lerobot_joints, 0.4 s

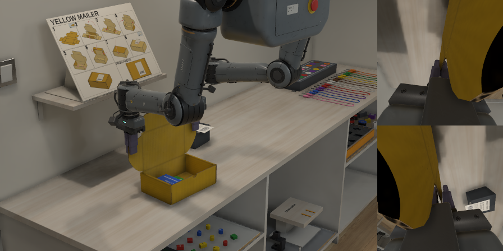R joints 9 1 -8 79 -37 -87 -44, 456 -153 175, 0 0 -100, 100 0 0, 16. L joints 8 0 -9 80 -32 -87 -49, 456 151 174, 0 0 -100, -100 0 0, 6. Torso joints 669. Base. Camera -986 1375 969, 65 -68 -35, -72 -69 -1
{"right_j1.pos": 8.7, "right_j2.pos": 0.7, "right_j3.pos": -8.1, "right_j4.pos": 79.0, "right_j5.pos": -37.5, "right_j6.pos": -86.8, "right_j7.pos": -44.4, "right_grip.pos": 17, "left_j1.pos": 8.0, "left_j2.pos": 0.2, "left_j3.pos": -8.6, "left_j4.pos": 79.6, "left_j5.pos": -31.9, "left_j6.pos": -87.1, "left_j7.pos": -49.5, "left_grip.pos": 7, "t1.pos": 668.8, "forward.pos": 0.0, "left.pos": 0.0, "turn_left.pos": 0.0}

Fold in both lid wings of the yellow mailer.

{"right_j1.pos": 3.1, "right_j2.pos": 0.2, "right_j3.pos": -11.3, "right_j4.pos": 85.4, "right_j5.pos": -22.0, "right_j6.pos": -88.1, "right_j7.pos": -24.6, "right_grip.pos": 17, "left_j1.pos": 3.6, "left_j2.pos": -0.1, "left_j3.pos": -11.3, "left_j4.pos": 84.8, "left_j5.pos": -19.2, "left_j6.pos": -88.1, "left_j7.pos": -33.2, "left_grip.pos": 0, "t1.pos": 668.8, "forward.pos": -0.1, "left.pos": 0.0, "turn_left.pos": 0.0}
